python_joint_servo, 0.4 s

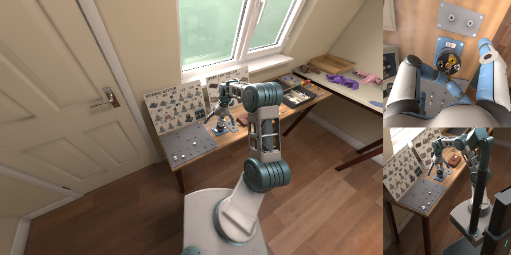R joints 40 -48 37 88 -1 58 -166, 610 -38 833, -5 0 -100, -100 9 5, 6, tips 0 -12 127, 98 0 156, 0 12 128, -98 0 155. Torso joints 529. Base. Head -1 50. Camera 17 162 1496, 64 -1 -77, -1 -100 0
arm.servo_j([0.692, -0.845, 0.640, 1.544, -0.014, 1.006, -2.890])
arm.gripper.move(0.006)
arm.move_thumb(0.000, -0.012, 0.127)
arm.move_index(0.098, 0.000, 0.156)
arm.move_middle(0.000, 0.012, 0.128)
arm.move_ring(-0.098, 0.000, 0.155)
torso.move(0.529)
base.move(0.000, 0.000, 0.000)
head.move(-0.011, 0.874)

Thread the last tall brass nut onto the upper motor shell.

arm.servo_j([0.693, -0.838, 0.640, 1.550, -0.031, 0.998, -2.851])
arm.gripper.move(0.000)
arm.move_thumb(0.000, -0.008, 0.123)
arm.move_index(0.097, 0.000, 0.156)
arm.move_middle(0.000, 0.005, 0.121)
